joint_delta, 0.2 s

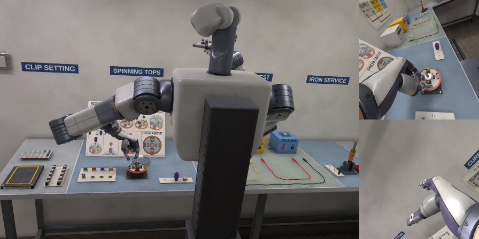R joints 51 16 -27 126 11 -66 119, 571 -33 1430, 50 86 12, 86 -51 8, 96, tips 15 -12 123, 21 106 124, 4 106 125, -13 107 122, -28 104 102. L joints 27 58 -45 90 104 -65 -55, 439 269 890, -25 -14 -96, -35 93 -5, 11, tips 15 -29 125, 15 -64 125, 7 -44 74, -10 -40 66, -21 -39 59. Torso joints 809. Base. Camera -884 260 1594, 92 -14 -35, -13 -99 8

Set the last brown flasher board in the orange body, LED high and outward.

R501501501499502500500500 L389618528590523722670499t500501500i500500500m500500500r500500500l500500500 T499 B500500500
